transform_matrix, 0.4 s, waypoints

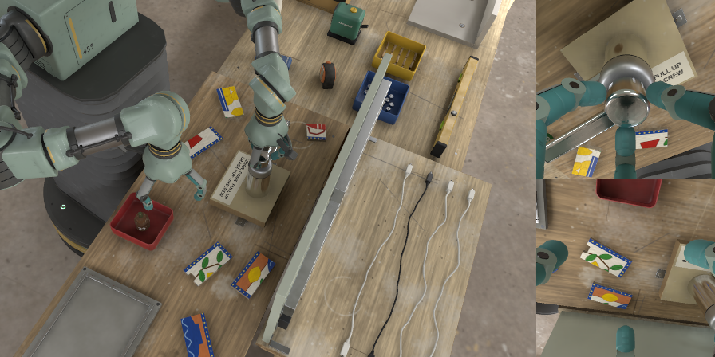R 516 -228 251, -1 0 -100, 17 99 0, 100, tips 0 -58 147, 50 29 147, -51 29 147. L 600 -2 180, 0 0 -100, 16 -99 0, 38, tips 0 27 144, 23 -13 145, -25 -14 145. Base. Camera 922 -616 1201, -23 47 -85, 82 56 9
right matrix: -0.985 0.172 -0.005 0.516 0.172 0.985 0.002 -0.228 0.005 0.001 -1.000 0.251; gripper: 0.100; thumb: 0.000 -0.058 0.147; index: 0.050 0.029 0.147; middle: -0.051 0.029 0.147
left matrix: 0.987 0.159 0.003 0.600 0.159 -0.987 -0.002 -0.002 0.002 0.003 -1.000 0.180; gripper: 0.038; thumb: 0.000 0.027 0.144; index: 0.023 -0.013 0.145; middle: -0.025 -0.014 0.145
base: 0.000 0.000 0.000

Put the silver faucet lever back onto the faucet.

right matrix: -0.985 0.172 -0.005 0.516 0.172 0.985 0.001 -0.228 0.005 0.001 -1.000 0.251; gripper: 0.101; index: 0.051 0.029 0.147; middle: -0.051 0.030 0.147
left matrix: 0.987 0.158 0.003 0.587 0.158 -0.987 -0.002 0.030 0.002 0.003 -1.000 0.245; gripper: 0.098; thumb: 0.000 0.057 0.146; index: 0.050 -0.029 0.146; middle: -0.049 -0.029 0.147
